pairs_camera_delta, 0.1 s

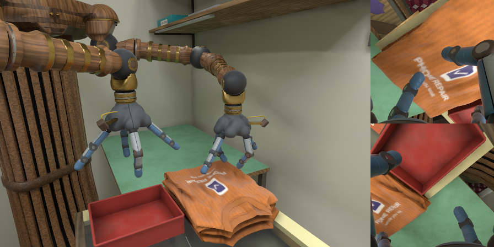R -161 112 705, 3 96 28, -43 -24 87, 129, tips 0 -75 179, 146 0 158, 0 74 179, -146 0 157. L 168 136 847, 3 96 28, 65 19 -73, 47, tips 0 34 177, 143 0 160, 0 -33 177, -141 0 162. Base. Camera 1377, -3 -96 -28

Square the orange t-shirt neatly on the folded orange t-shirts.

R: position x=+0 y=+0 z=+0 grip=+1 thumb thumb_x=+0 thumb_y=+0 thumb_z=+0 index index_x=+0 index_y=+0 index_z=+0 middle middle_x=+0 middle_y=+0 middle_z=+0 ring ring_x=+0 ring_y=+0 ring_z=+0 | L: position x=-3 y=+5 z=+9 rotation rx=+0.1 ry=+2.9 rz=+0.9 grip=+7 thumb thumb_x=+0 thumb_y=+3 thumb_z=+1 index index_x=+3 index_y=+0 index_z=-3 middle middle_x=+0 middle_y=-4 middle_z=+2 ring ring_x=-5 ring_y=+0 ring_z=-4 | base forward=+0 left=+0 turn_left=+0.0
